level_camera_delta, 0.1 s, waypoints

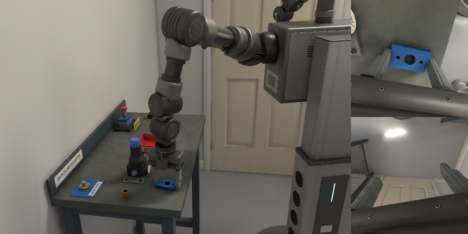R 512 376 1617, 0 100 0, -99 0 -10, 110. L -50 634 921, 0 100 0, 94 0 -35, 67. Base. Camera 649, -1 39 92, 100 4 0

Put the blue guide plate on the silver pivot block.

R500500500 L500500501500499500490 B500500500
